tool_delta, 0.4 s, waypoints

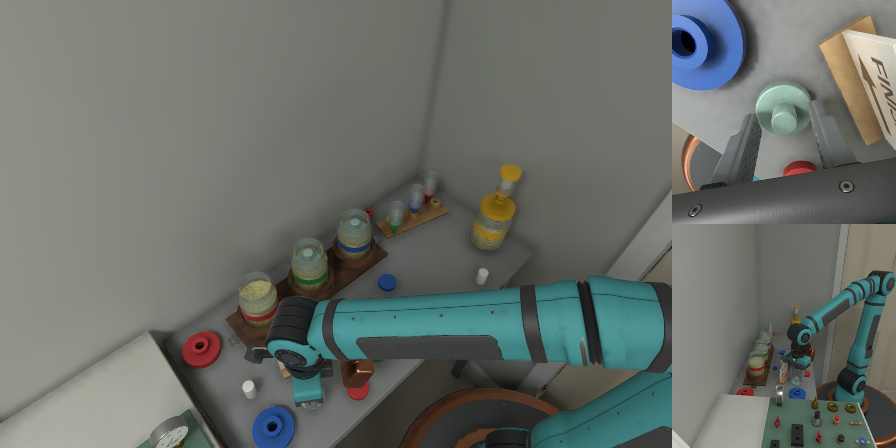R -63 781 302, 0 100 0, -14 0 99, 42. Camera 1595, -1 73 68, 100 2 0

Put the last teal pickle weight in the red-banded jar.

R500500503500500500493
